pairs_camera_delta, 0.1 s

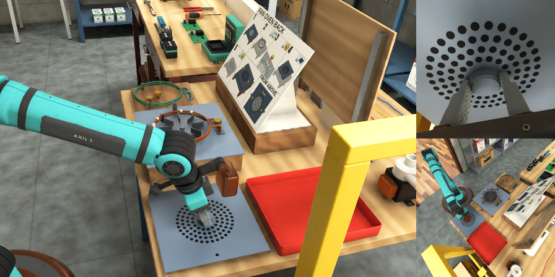R -9 197 1026, 28 72 63, -26 -58 77, 39. Camera 1649, 3 -81 -59

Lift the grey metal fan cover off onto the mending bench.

position x=+0 y=+5 z=+5 grip=+19
